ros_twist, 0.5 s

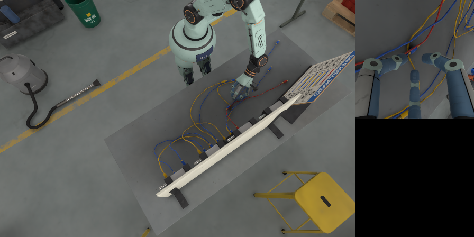R 489 -69 924, 21 -65 -73, -70 -62 35, 29, tips 0 -23 146, 19 11 147, -20 11 146. Base. Camera 835 -601 2083, -35 14 -93, 55 83 -8

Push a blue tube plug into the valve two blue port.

twist: {linear: {x: 0.001, y: -0.028, z: -0.015}, angular: {x: 0.01, y: 0.00, z: -0.11}}
gripper: {position: 0.027}
thumb: {thumb_x: 0.000, thumb_y: 0.004, thumb_z: 0.000}
index: {index_x: -0.005, index_y: -0.003, index_z: 0.000}
middle: {middle_x: 0.004, middle_y: -0.002, middle_z: 0.000}
cmd_vel: {linear: {x: 0.000, y: 0.000}, angular: {z: 0.000}}
